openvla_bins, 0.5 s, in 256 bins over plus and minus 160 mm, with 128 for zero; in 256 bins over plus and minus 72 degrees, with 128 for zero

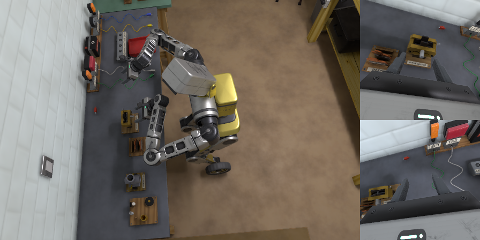R -322 -244 1550, -66 34 67, -8 -92 39, 60. L -241 -30 1527, -70 33 63, -7 -92 40, 70. Base. Camera 1505, -9 -39 -92

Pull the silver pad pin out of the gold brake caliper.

128 128 128 128 128 128 140 126 126 132 128 128 127 161 128 128 128
